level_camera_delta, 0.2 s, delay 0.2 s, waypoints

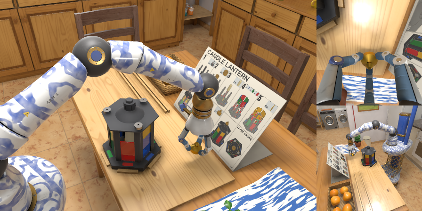R 147 682 652, 0 100 0, 100 0 7, 33, tips 0 -24 145, 21 12 145, -21 13 145. Base. Camera 763, 2 61 79, 100 -3 0

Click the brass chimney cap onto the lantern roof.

R427373516500500501485t500525487i468482478m532482478 B500500500
